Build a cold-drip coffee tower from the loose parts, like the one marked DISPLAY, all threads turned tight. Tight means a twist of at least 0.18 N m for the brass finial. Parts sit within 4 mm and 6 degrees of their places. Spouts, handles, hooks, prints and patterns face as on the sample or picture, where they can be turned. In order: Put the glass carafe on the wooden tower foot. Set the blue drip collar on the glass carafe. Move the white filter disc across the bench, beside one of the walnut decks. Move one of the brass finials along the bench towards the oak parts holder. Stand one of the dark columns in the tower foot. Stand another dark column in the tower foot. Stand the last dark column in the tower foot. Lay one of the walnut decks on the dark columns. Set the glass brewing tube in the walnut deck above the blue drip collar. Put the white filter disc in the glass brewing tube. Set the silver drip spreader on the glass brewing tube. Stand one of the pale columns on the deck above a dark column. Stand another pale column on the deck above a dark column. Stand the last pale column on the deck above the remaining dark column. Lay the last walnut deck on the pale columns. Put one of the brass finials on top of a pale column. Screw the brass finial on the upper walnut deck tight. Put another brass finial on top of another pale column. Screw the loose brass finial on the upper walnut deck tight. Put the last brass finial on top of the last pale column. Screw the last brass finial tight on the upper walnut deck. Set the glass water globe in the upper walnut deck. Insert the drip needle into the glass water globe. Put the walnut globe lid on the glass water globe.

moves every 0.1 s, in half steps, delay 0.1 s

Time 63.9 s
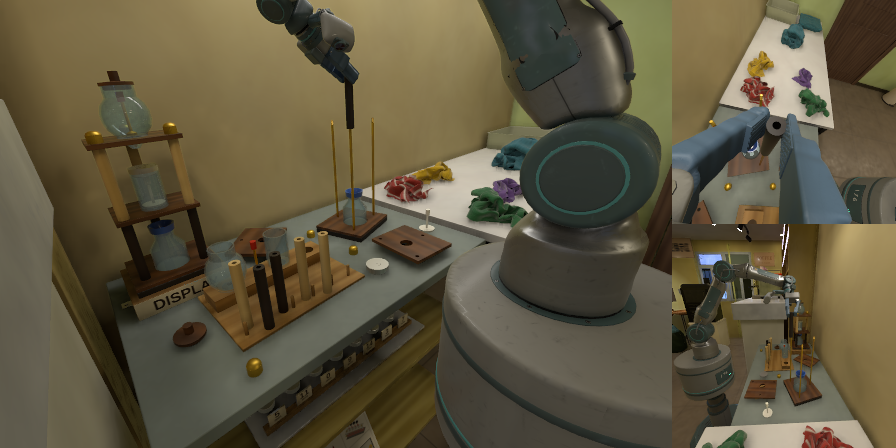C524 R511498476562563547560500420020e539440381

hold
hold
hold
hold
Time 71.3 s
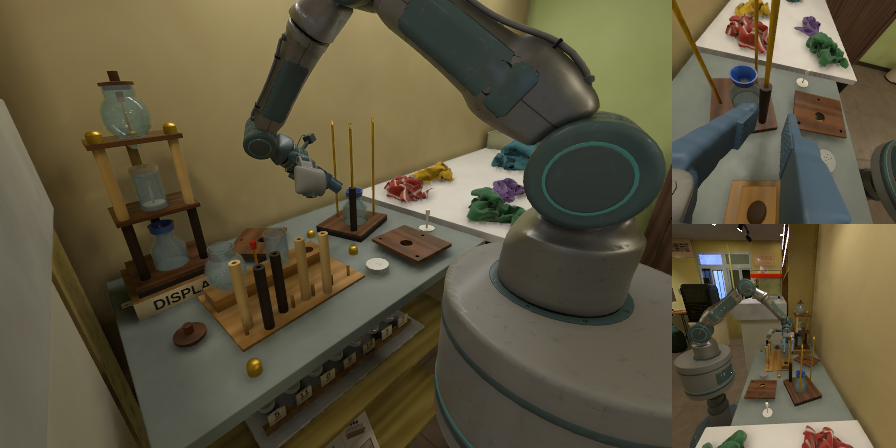C524 R497566457565563542554501416033e513461389

R447500369498520499500
R449500366498520500500
R451500366498518500500
R451500366498518500500
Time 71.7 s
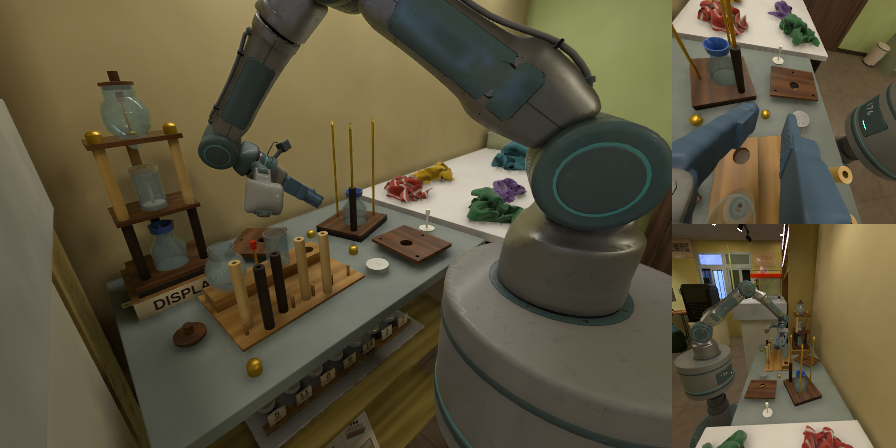C524 R484566426571563531540500408033e505463378

R451502366498518500500
R451504366496518501500
R453506367497518503500
R454506371499516502500
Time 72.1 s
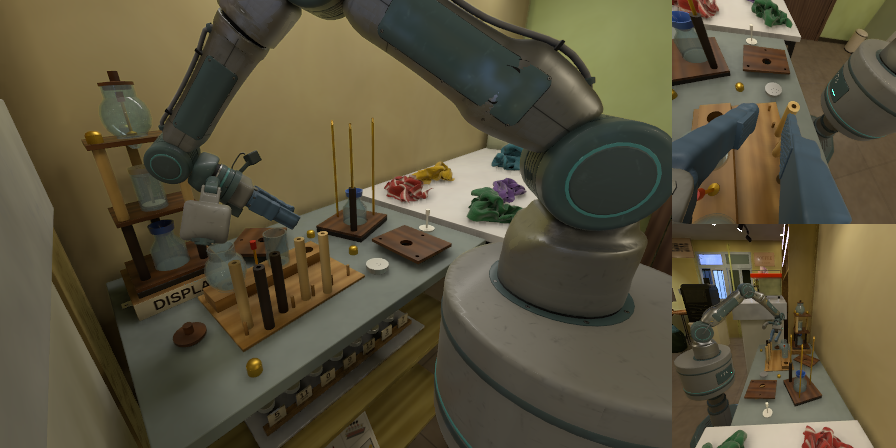C524 R473566398575563522528499404033e498466367

R461506384499516502500
R468506403499514502500
R479504431500514500500
R487504454500512500500
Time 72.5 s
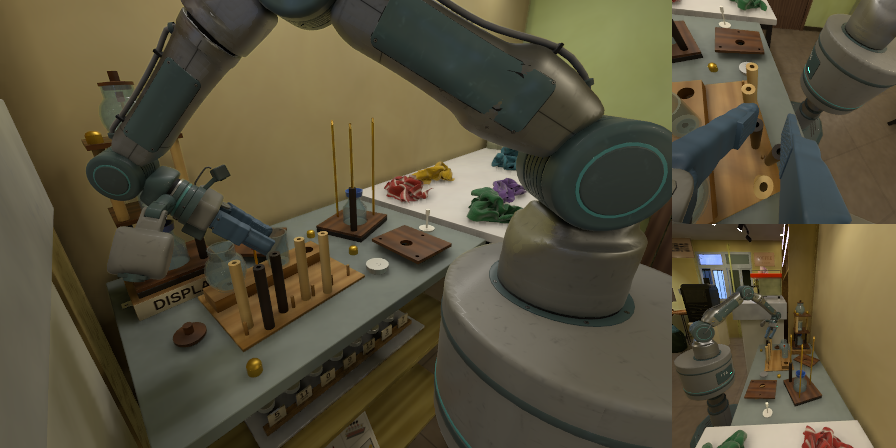C524 R465568377575564515519500402033e493470357

R495502479
hold
hold
hold
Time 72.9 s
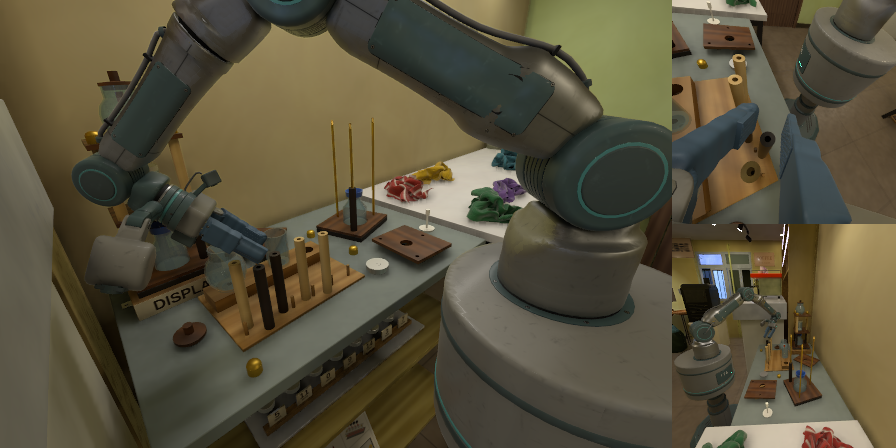C524 R463568371576564511514500401033e491472355

hold
R501516498
R501536498
R504546499
R504544499
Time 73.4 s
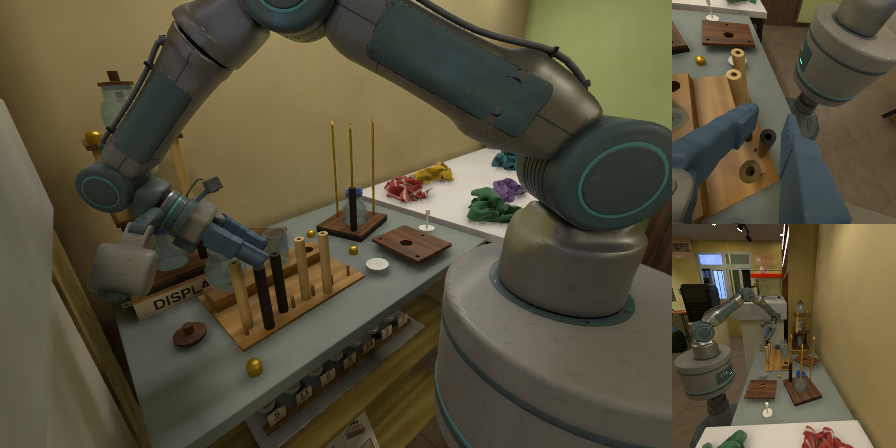C524 R463571371576564511514500401033e490474355

R504536499
R502522500500500500497
R500508502
R501500504
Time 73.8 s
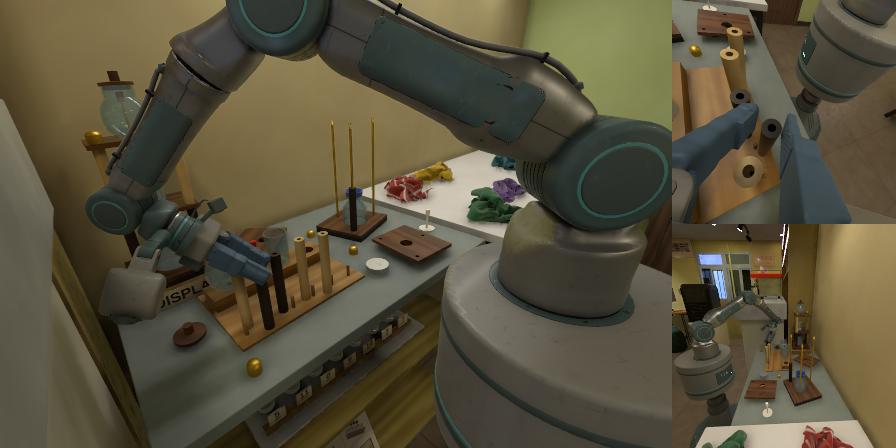C524 R463580371577563511514500401033e487479356

hold
R502498501
R502498500500500502480
hold
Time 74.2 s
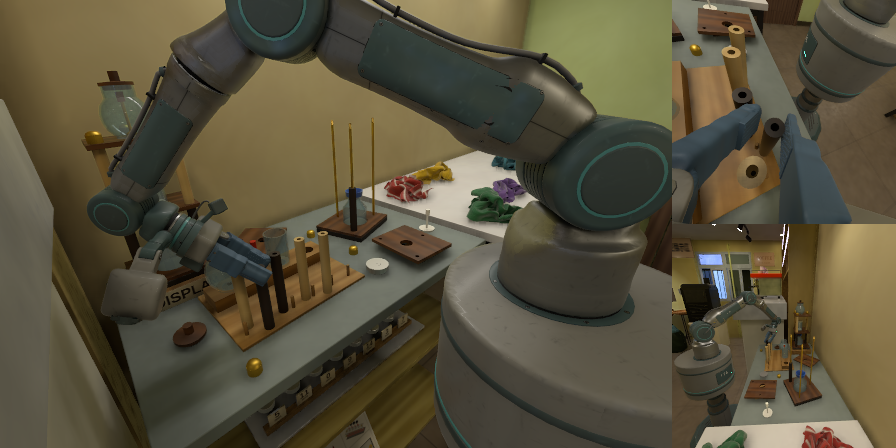C524 R463581372577563511514500401030e487479356

hold
hold
hold
hold
R504478499
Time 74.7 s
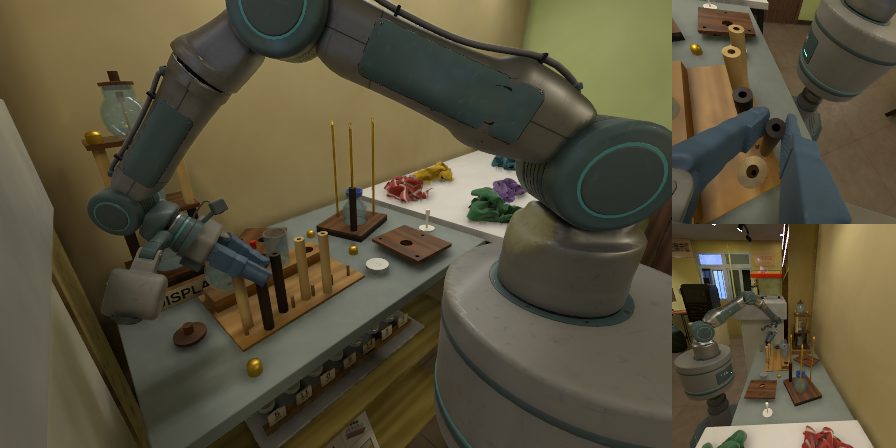C524 R463581372576564511514500401020e487479356

R504458499500502500500
R506444501498512499500
R515440502495526497500
R532428513492550494500
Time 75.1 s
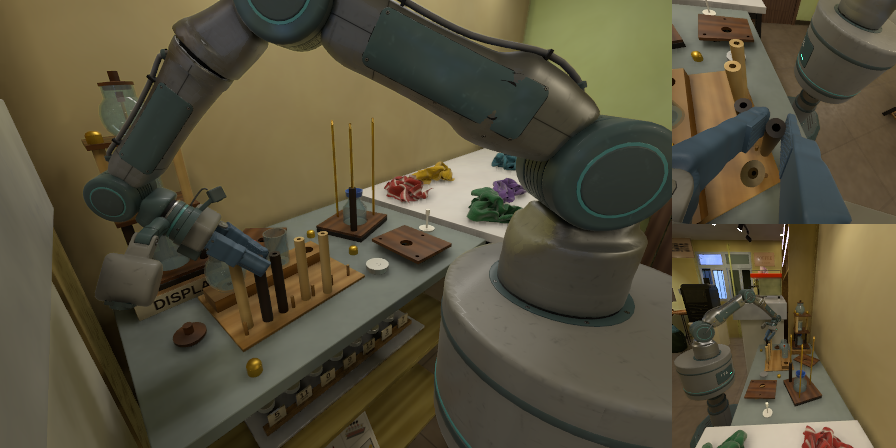C524 R463576372576564510513500401020e489475357

R549414523491568488500
R560406543490576486500
R563406557494576483500
R560410570498574484500
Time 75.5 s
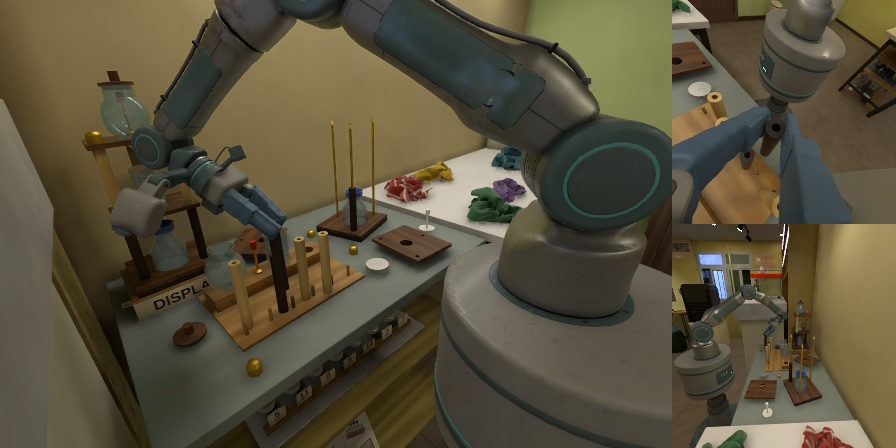C524 R472557377576558470467495406020e499467371

R555418579501570487500
R551424588504568491500
R546430594507566494500
R541436601510566498500
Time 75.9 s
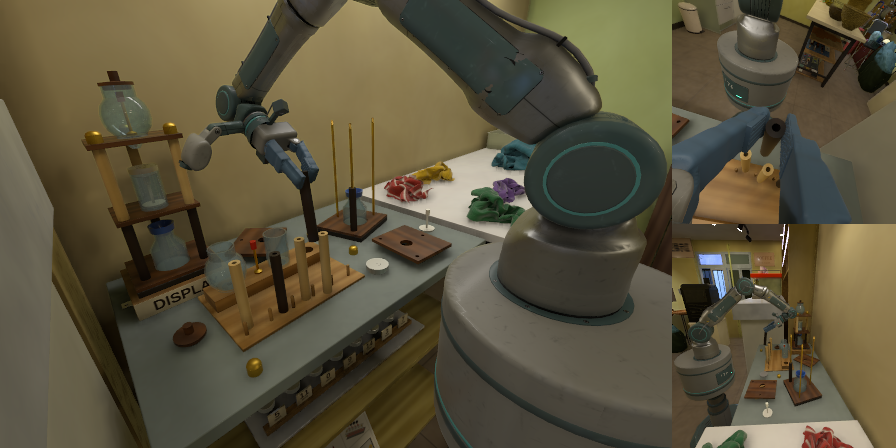C524 R482542392557552437427499432020e516458389

R540440603512564499500
R539442608512564499500
R539444608512564499500
R539446610510564500500
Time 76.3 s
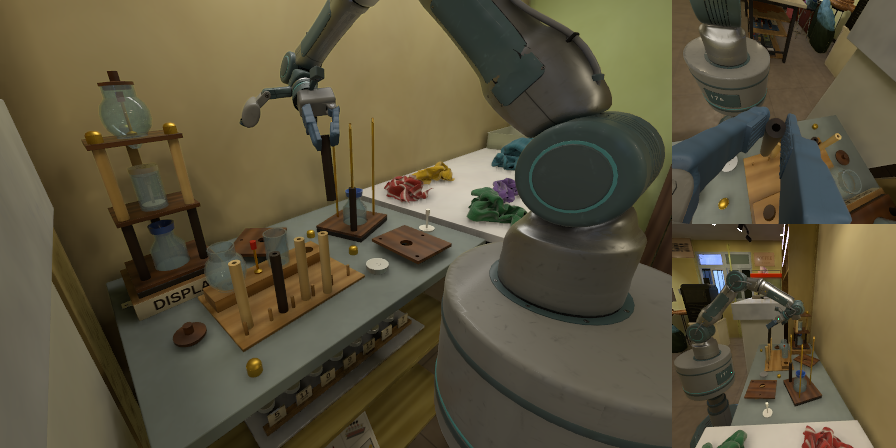C524 R491527417517558420402504482020e534453399

R540446612510562500500
R540446614510562500500
R540446614508564500500
R540446614506564501500
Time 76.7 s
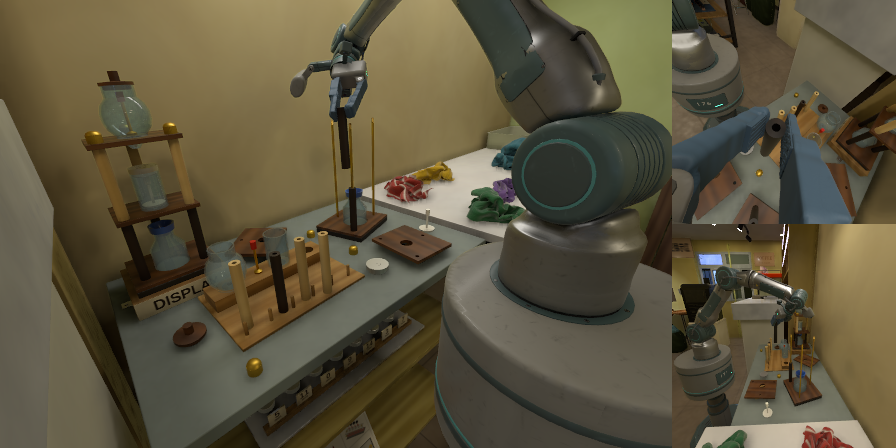C524 R499516441480564425404505529020e549450405

R540448614506562501500
R539448616507562502500
R539448616507562502500
R539448618507564502500
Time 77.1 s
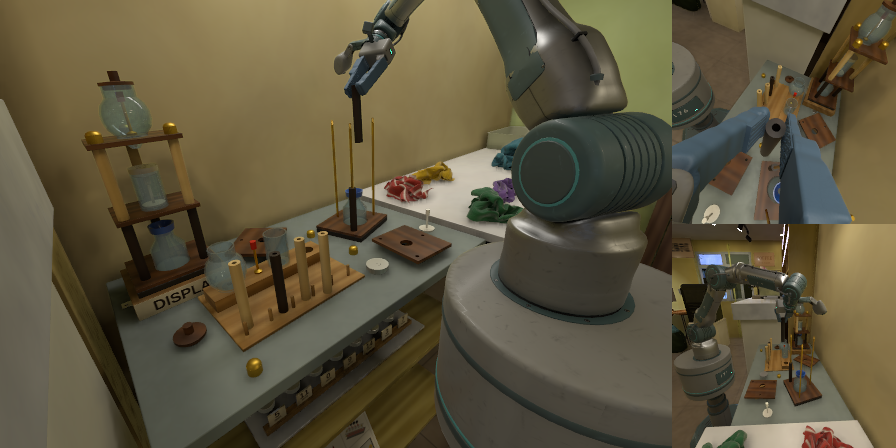C524 R508505467449566445428502570020e562451410

R537448618505564505500
R537450617503562505500
R536456613503560505500
R530466598501554504500
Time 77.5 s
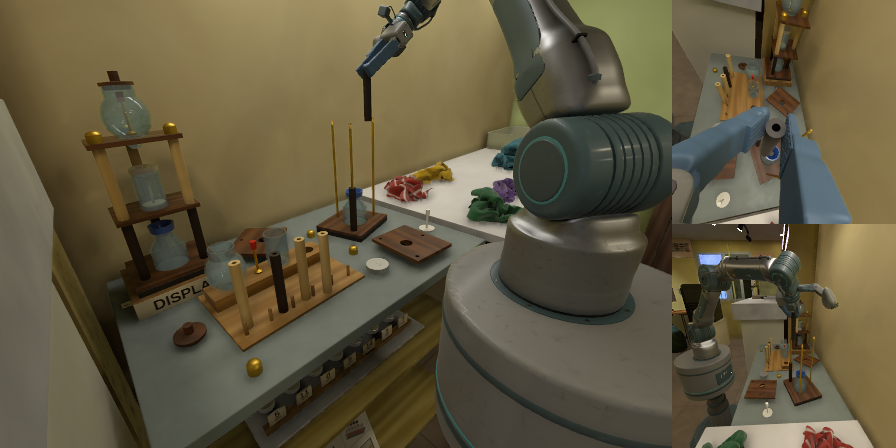C524 R517494492429566476467499594020e571452413

R521476577499544502500
R510488551498532500500
R505496528498522500500
R500498508498512500500
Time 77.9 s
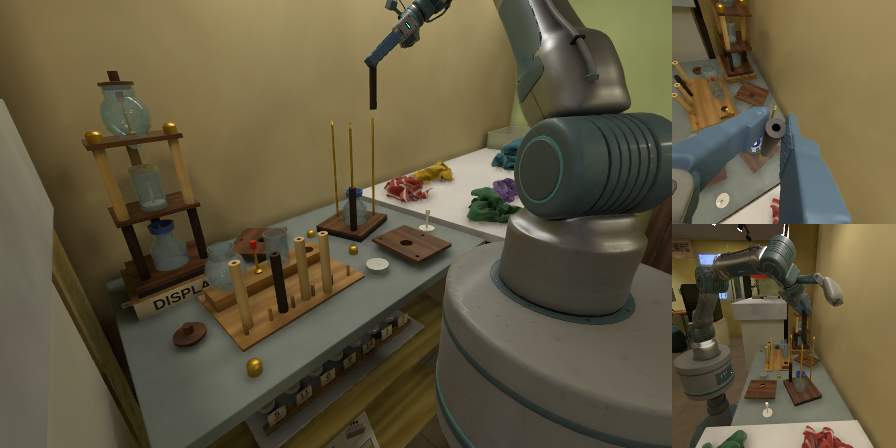C524 R523489510424565500499500600020e575454415

hold
hold
hold
R497498497
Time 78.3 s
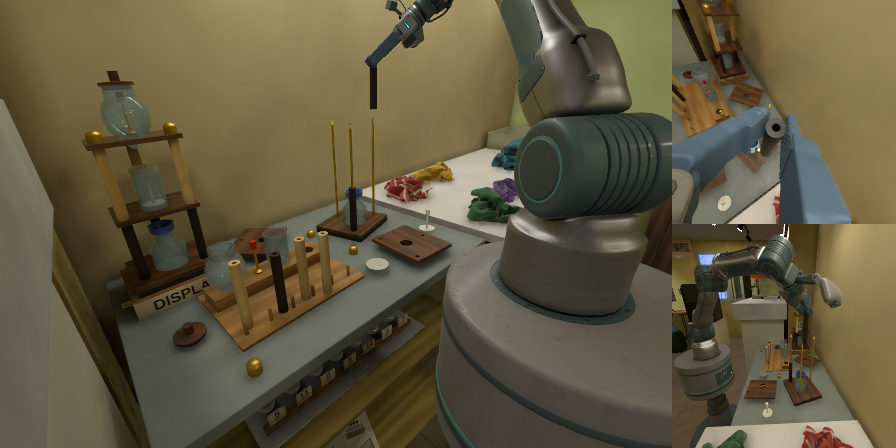C524 R523489512424564503505501600020e575453414

hold
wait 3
R497498495
R496498493
hold
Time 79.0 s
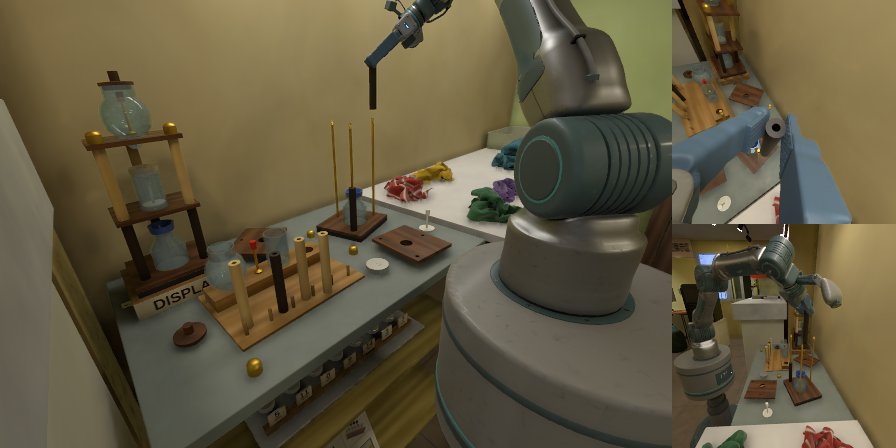C524 R523489512424564503505501600020e575453414

hold
hold
R497504488
R495510481
